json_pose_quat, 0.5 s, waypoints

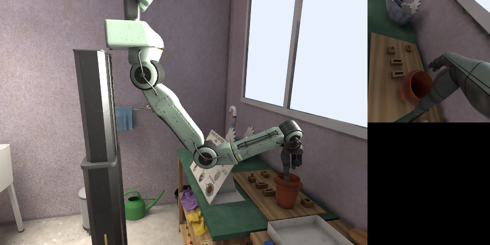R 702 -118 188, 9 -5 -99, 72 69 4, 115, tips 19 -13 147, 31 125 149, 8 125 150, -13 48 80. Base. Camera 35 -866 637, 21 95 -24, 98 -22 0
{"arm": {"position": [0.702, -0.118, 0.188], "rotation": [0.053, 0.393, 0.918, -0.002], "gripper": 0.115, "thumb": [0.019, -0.013, 0.147], "index": [0.031, 0.125, 0.149], "middle": [0.008, 0.125, 0.150], "ring": [-0.013, 0.048, 0.080]}, "base": [0.000, 0.000, 0.000]}

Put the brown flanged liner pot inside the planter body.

{"arm": {"position": [0.705, -0.117, 0.180], "rotation": [0.055, 0.393, 0.918, -0.004], "gripper": 0.113, "thumb": [0.019, -0.010, 0.148], "index": [0.031, 0.122, 0.150], "middle": [0.008, 0.121, 0.150], "ring": [-0.014, 0.049, 0.079]}}
